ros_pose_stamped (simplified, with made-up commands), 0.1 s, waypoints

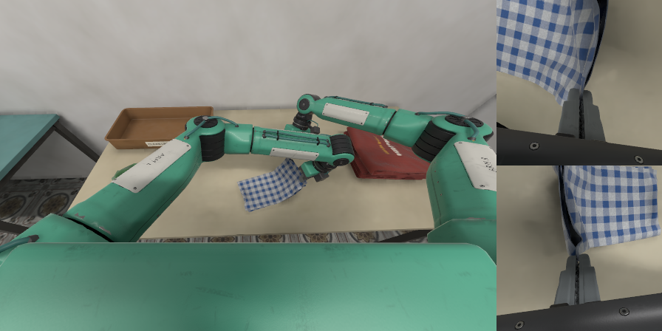R 587 -178 924, -38 24 -90, -32 87 37, 2. L 461 -219 918, 12 19 -97, 35 -93 -14, 2. Base. Head 0 55. Camera 129 -3 1486, 57 0 -82, 0 -100 0
right_pose: {position: {x: 0.5874, y: -0.1783, z: 0.9243}, orientation: {x: 0.198, y: -0.953, z: -0.159, w: 0.165}}
right_gripper: {position: 0.0017}
left_pose: {position: {x: 0.4606, y: -0.2193, z: 0.9182}, orientation: {x: -0.979, y: -0.171, z: -0.075, w: 0.086}}
left_gripper: {position: 0.0025}
base: {forward: 0.0000, left: 0.0000, turn_left: 0.000}
head: {pan: 0.001, tilt: 0.958}

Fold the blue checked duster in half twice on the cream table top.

right_pose: {position: {x: 0.5927, y: -0.1917, z: 0.9104}, orientation: {x: 0.199, y: -0.951, z: -0.171, w: 0.166}}
right_gripper: {position: 0.0002}
left_pose: {position: {x: 0.4653, y: -0.2324, z: 0.9047}, orientation: {x: -0.979, y: -0.172, z: -0.076, w: 0.085}}
left_gripper: {position: 0.0000}
base: {forward: 0.0002, left: 0.0001, turn_left: 0.000}
